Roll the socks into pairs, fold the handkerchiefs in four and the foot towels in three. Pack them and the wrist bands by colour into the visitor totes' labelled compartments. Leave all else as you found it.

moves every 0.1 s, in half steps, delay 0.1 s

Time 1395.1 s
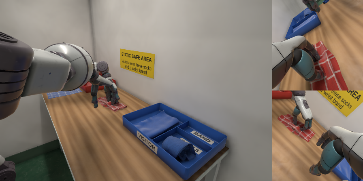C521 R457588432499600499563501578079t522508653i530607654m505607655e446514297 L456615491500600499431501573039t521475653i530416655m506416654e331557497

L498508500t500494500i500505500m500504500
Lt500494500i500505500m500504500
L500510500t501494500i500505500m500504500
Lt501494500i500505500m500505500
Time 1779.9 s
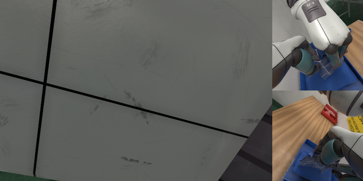C521 R513573401506600504441500581000t519545654i530562655m506564656e520512268 L528574412494600496441500581000t519454653i529436655m507437653e411540425

B500483499
B500485499
B500488500
B500490501
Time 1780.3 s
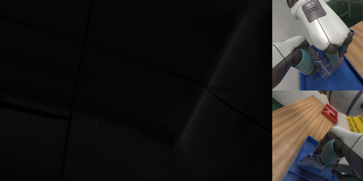C521 R517573395506600504441500581000t519545654i530562655m506564656e524512262 L532574406494600496442500581000t519454653i529436655m507437653e415540420

B500493500
hold
hold
hold
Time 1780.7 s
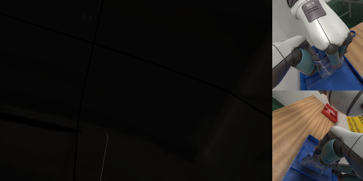C521 R519573393506600504441500581000t519545654i530562655m506564656e525512261 L533574404494600496441500581000t519454653i529436655m507437653e416540418

hold
hold
hold
hold
